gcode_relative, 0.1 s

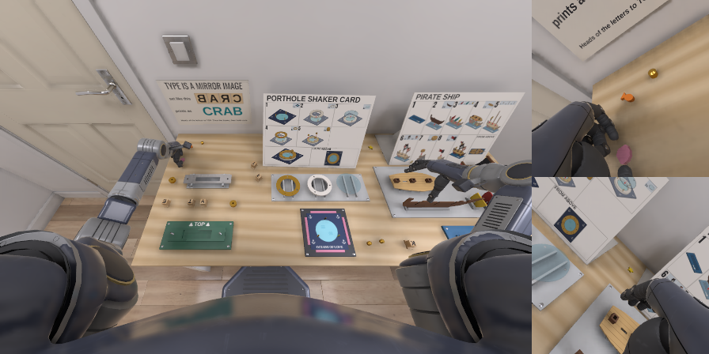R 401 -527 138, 0 0 -100, 98 18 0, 96, tips 15 -12 123, 21 106 124, 4 106 125, -13 107 122, -28 104 102. L 609 392 4, -1 0 -100, -97 -24 0, 20, tips 17 -22 106, 17 -72 108, 6 -44 74, -10 -40 66, -22 -39 60. Base. Head 0 58. Camera 102 -1 666, 53 0 -85, 0 -100 0

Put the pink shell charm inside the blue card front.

T2 G91 G1 X-0.6 Y-0.3 Z-2.4 A0.0 B0.1 C0.3 S20.7
